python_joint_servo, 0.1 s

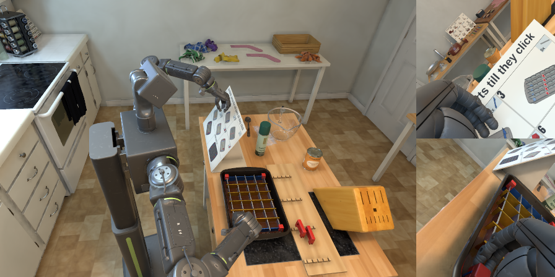R joints 102 99 -124 131 102 -47 -53, 315 -286 958, 2 -2 -100, 29 96 -1, 12, tips 12 27 104, 20 51 104, 6 51 104, -8 36 47, -19 35 43. L joints 140 74 -123 130 89 -58 32, 441 228 1173, 5 -3 -100, -90 43 -6, 9, tips 13 -29 104, 20 -50 106, 5 -50 105, -8 -33 55, -18 -33 50. Torso joints 781. Base. Camera -1 -769 1894, 27 72 -64, 94 -33 3
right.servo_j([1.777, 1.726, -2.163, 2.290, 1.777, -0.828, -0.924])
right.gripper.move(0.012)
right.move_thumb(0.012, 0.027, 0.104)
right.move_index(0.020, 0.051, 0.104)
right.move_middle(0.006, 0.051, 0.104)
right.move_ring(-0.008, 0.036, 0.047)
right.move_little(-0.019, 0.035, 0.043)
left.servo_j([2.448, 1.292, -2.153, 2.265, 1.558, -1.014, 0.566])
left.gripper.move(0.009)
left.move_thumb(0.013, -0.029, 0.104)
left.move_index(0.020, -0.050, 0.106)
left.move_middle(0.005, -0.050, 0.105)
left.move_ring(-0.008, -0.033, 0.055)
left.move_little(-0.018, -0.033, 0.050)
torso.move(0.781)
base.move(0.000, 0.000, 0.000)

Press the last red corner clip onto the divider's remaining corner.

right.servo_j([1.775, 1.729, -2.162, 2.294, 1.774, -0.830, -0.923])
right.gripper.move(0.000)
right.move_thumb(0.016, 0.053, 0.092)
right.move_index(0.018, 0.039, 0.100)
right.move_middle(0.005, 0.041, 0.100)
right.move_little(-0.018, 0.035, 0.043)
left.servo_j([2.449, 1.289, -2.152, 2.262, 1.561, -1.015, 0.567])
left.move_thumb(0.013, -0.028, 0.104)
left.move_ring(-0.008, -0.034, 0.055)
left.move_little(-0.018, -0.033, 0.049)
